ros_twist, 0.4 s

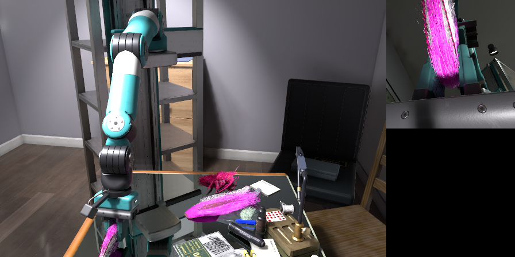R 714 -451 35, 15 -15 -98, -71 -70 0, 19. Camera 1363 -652 547, -78 52 -34, 55 83 -1

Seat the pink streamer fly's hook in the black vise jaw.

twist: {linear: {x: 0.021, y: 0.084, z: 0.186}, angular: {x: 0.00, y: 0.00, z: 0.00}}
gripper: {position: 0.000}
